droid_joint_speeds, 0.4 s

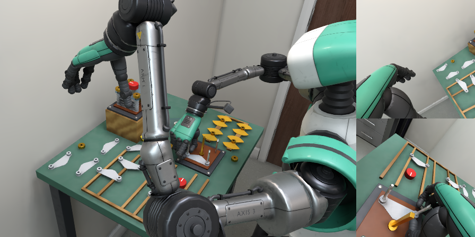R joints 92 41 -86 111 96 -55 -18, 436 17 16, -6 3 -100, 10 99 2, 14, tips 18 26 107, 17 68 108, 6 44 74, -10 40 66, -21 40 59. L joints 109 56 -40 95 74 -114 28, 504 319 371, 0 0 -100, -100 0 0, 96, tips 15 12 123, 21 -106 124, 4 -106 125, -13 -107 122, -28 -104 102. Torso joints 167. Base. Camera 127 748 709, 36 -74 -57, -87 -48 8

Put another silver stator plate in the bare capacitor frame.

[0.31, 0.08, -0.05, 0.25, -0.32, 0.01, 1.03, 0.84, 0.000, 0.000, 0.000, 0.000, 0.000, 0.000, 0.000, 0.000, 0.000, 0.000, 0.000, 0.000, 0.000, 0.000, 0.000, 0.00, 0.00, 0.00, 0.00, 0.00, 0.00, 0.00, 0.00, 0.000, 0.000, 0.000, 0.000, 0.000, 0.000, 0.000, 0.000, 0.000, 0.000, 0.000, 0.000, 0.000, 0.000, 0.000, -0.001, 0.000, 0.000, 0.000]
